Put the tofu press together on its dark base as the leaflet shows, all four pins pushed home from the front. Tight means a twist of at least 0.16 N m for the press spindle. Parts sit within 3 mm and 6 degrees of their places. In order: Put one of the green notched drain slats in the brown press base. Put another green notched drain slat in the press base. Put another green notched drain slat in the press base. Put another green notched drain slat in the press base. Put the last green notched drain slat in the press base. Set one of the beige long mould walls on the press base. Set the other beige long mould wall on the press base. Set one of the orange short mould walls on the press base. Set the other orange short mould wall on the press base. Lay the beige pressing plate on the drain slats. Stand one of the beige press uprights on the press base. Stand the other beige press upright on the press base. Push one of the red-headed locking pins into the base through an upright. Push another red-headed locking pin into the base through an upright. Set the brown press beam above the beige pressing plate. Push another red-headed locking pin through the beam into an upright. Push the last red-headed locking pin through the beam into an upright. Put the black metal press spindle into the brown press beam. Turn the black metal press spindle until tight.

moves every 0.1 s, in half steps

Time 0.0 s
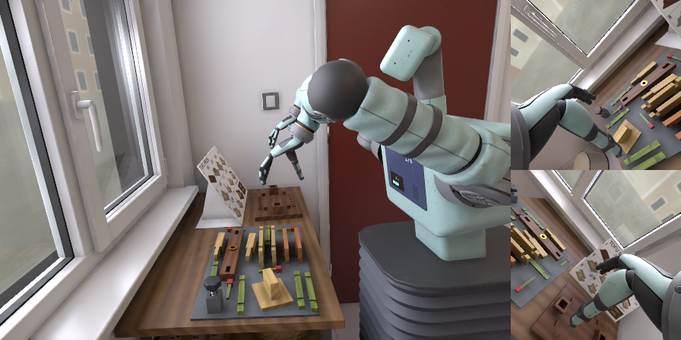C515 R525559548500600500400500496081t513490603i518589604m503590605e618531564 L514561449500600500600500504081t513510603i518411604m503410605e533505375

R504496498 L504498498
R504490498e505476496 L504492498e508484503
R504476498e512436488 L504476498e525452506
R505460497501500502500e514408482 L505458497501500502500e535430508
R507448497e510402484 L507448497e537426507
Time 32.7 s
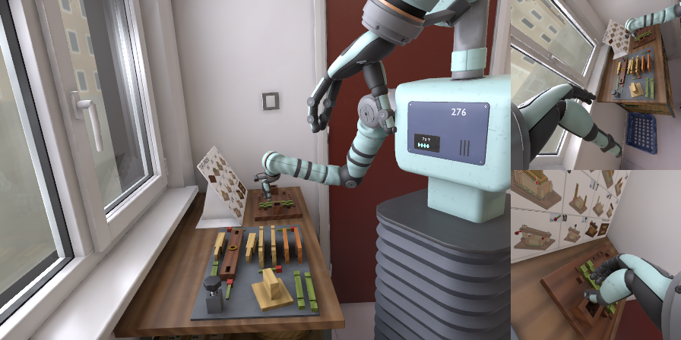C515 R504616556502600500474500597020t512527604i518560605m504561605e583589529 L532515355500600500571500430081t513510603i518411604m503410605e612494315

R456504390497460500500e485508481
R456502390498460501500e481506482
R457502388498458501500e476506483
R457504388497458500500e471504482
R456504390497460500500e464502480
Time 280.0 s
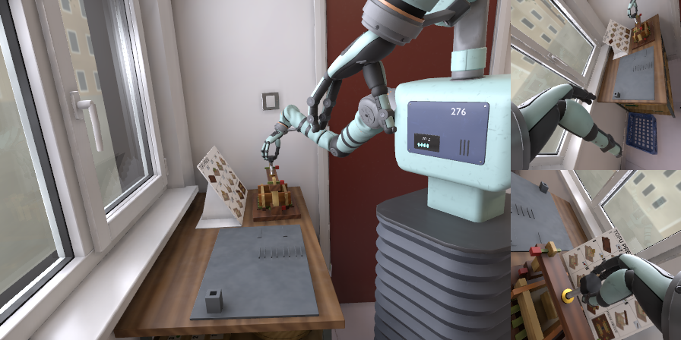C515 R514579588493600499411493456035t511521606i520569607m502568610e581565553 L532515355500600500571500430081t513510603i518411604m503410605e612493315

R504506499
R503506500
R503506500
R503506498
R503506498
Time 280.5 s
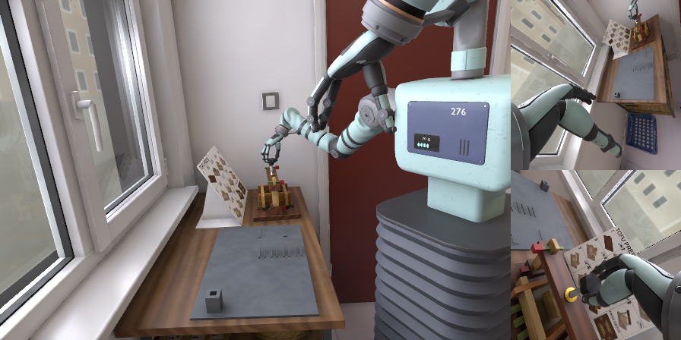C515 R514582588493600499411493455035t511521606i520569607m502568610e581566552 L532515355500600500571500430081t513510603i518411604m503410605e612493315

R503506500
R503506500
R503506498
R503506498
R503506500
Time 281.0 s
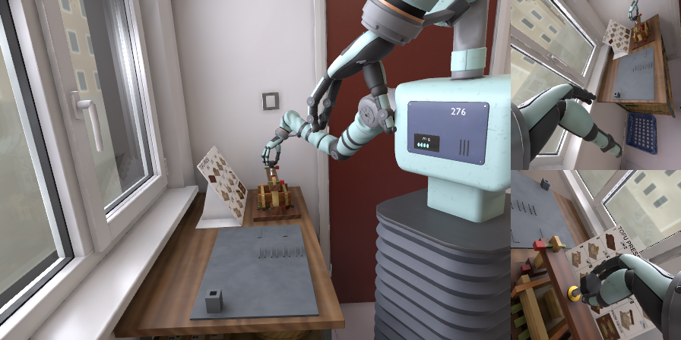C515 R514585588493600499411493455035t511521606i520569607m502568610e581568551 L532515355500600500571500430081t513510603i518411604m503410605e612493315

R503506500e492508493
R503506498
R503506498
R503504500
R503506500
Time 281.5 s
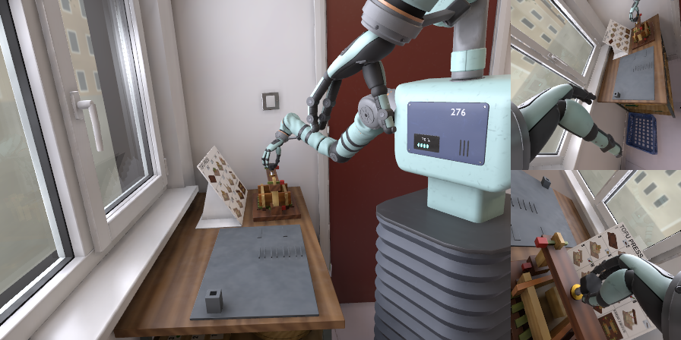C515 R514588589493600499411493455035t511521606i520569607m502568610e580570549 L531515355500600500571500430081t513510603i518411604m503410605e612494315

R503506498
R503506498
hold
hold
hold
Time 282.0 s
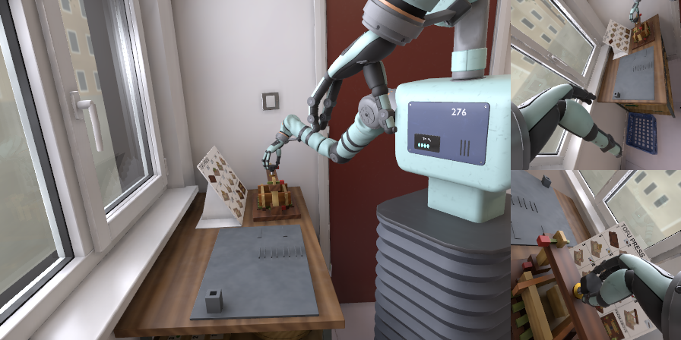C515 R514589588492600499411493456035t511521606i520569607m502568610e580570549 L532515355500600500571500430081t513510603i518411604m503410605e612494315

R502500499500510500500
R502500499500524500500
R503500498500548500500e516536472
R503500498500572500500
R502500496500594500500e514556443
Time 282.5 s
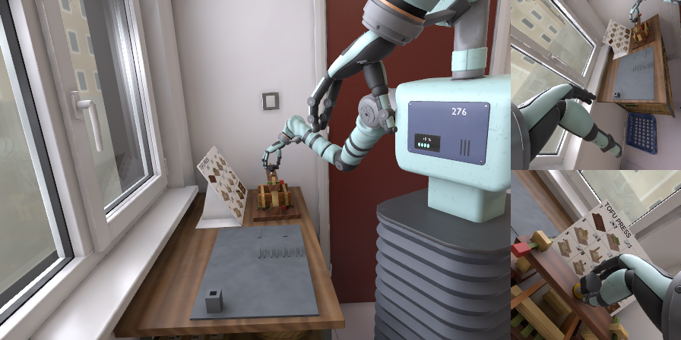C515 R514590588493600503400493498035t510521606i521569607m502568610e583577543 L532515355500600500571500430081t513510603i518411604m503410605e612493315

R501502494500608500500
R499502496500612500500e476548435
R498502497500614500500
R496502498500614500500
R496500501500614500500
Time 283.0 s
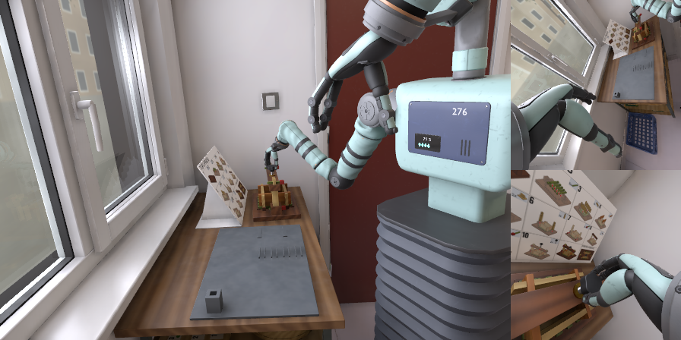C515 R513590587499600507451493587035t510521606i521569607m502568610e574588526 L532515355500600500571500430081t513510603i518411604m503410605e612493315

R497500502502614499500
R497502502502614499500
R497502502502614499500
R498500504502612499500e396436475
R499500506500608497500
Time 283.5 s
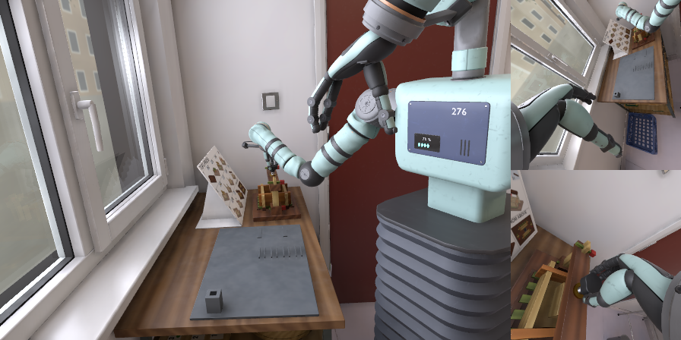C515 R512590587505600504553494585035t509521605i521569607m502568610e545579514 L532515355500600500571500430081t513510603i518411604m503410605e612493315

R499500506500602497500
R499500506502592499500
R501500504502582499500
R502500503500572500500
R502500503500560500500
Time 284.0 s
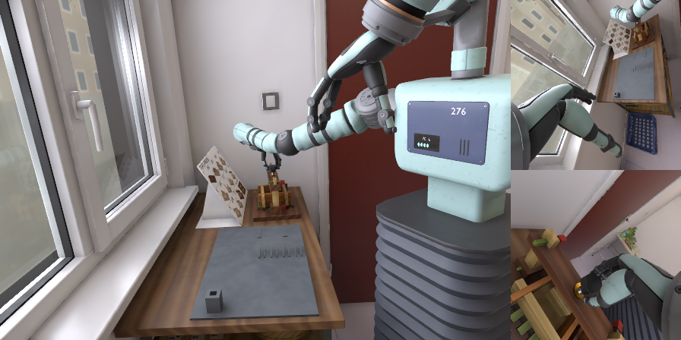C515 R512590588508600498598493520035t509521605i521569607m502568610e528552521 L532515355500600500571500430081t513510603i518411604m503410605e612493315

R501498502500534500500
hold
hold
hold
R504500499t501505499i500498500m500498500
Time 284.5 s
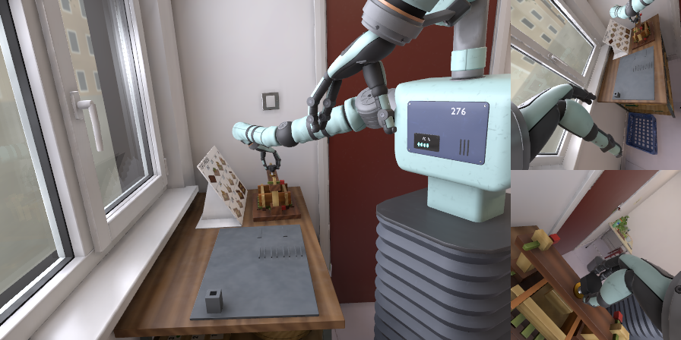C515 R511590588508600498599493511035t509521605i521569607m502568610e528545526 L531515355500600500571500430081t513510603i518411604m503410605e612493315

Rt499500500i500499500m500500501
R504498499500498500500t500499500i500501500m500501500
R504500499501492502500t500498500i500502500m500501499
R507500499500458503500t500498500i500503501m500502499e492560445
R506498498501420504500t500497500i500503501m500503499
R505494493501400504500t502491499i499509499m501505498
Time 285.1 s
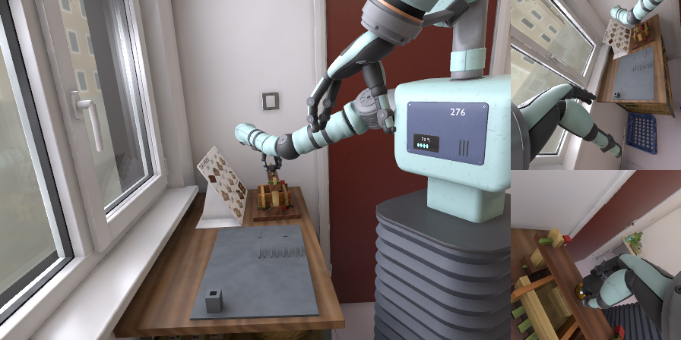C515 R512591589506600500591495542042t509517606i521573608m502571609e528558516 L531515355500600500571500430081t513510603i518411604m503410605e612494315

R506494495499394506500t503488498i498510498m501502497e567614462
R507496499498394504500t503492499i498509498m501499497e581596489
R507498502497392502500t502498499i498506498m501497498
R504498502495392504500t501501500i498502499m501497499
R503496500494394502500t501502500i499500499e574542528
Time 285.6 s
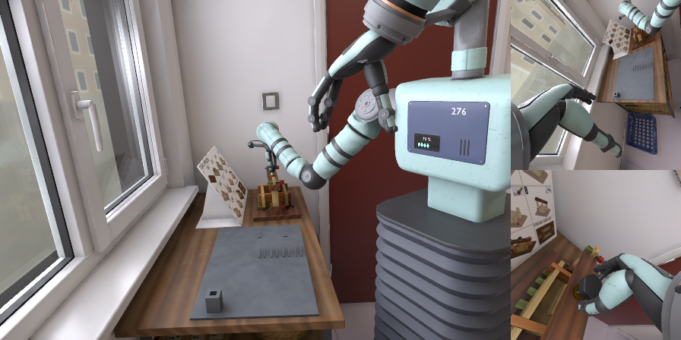C515 R512590588501600501511499599055t512509604i518582606m503571606e548582512 L532515355500600500571500430081t513510603i518411604m503410605e612493315

R503498500496394501500i500500499
R503498500498394501500i500499499m500499500e569518548
R506496501498394501500i500501498
R506494501498394501500i500499498e550492560
R504496502497394502500i500500498
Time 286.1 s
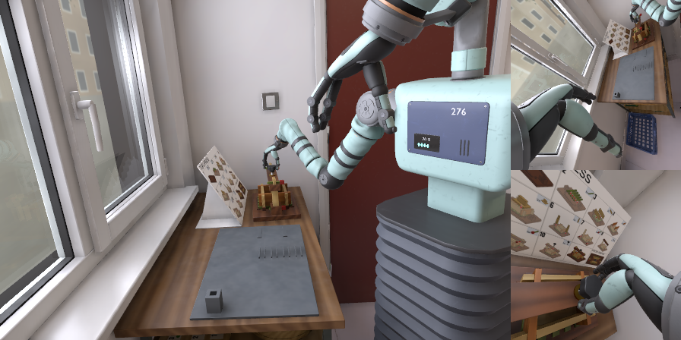C515 R512590587501600501420500561051t513510604i518578606m504569605e566586525 L532515355500600500571500430081t513510603i518411604m503410605e612493315

R505496503496394501500i500496499
R504496502498394501500i500495500e509456562
R504496502498398501500i500495500
R503494500497434502500i500495500
Ri500496500
